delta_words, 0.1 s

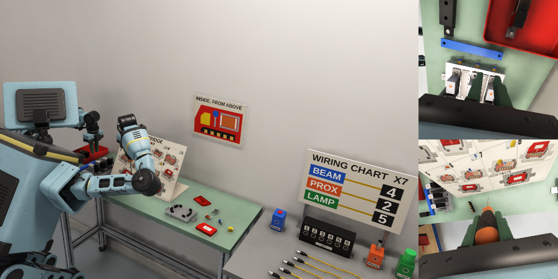R -344 729 1445, -5 94 33, 87 20 -44, 29. L -627 874 1760, 0 100 0, 50 0 87, 22. Base. Camera 979, 3 40 92, 100 -6 0

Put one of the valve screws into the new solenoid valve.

R right 0 close 29 L left 34 down 2 away 43 tipaway 0 B500500500
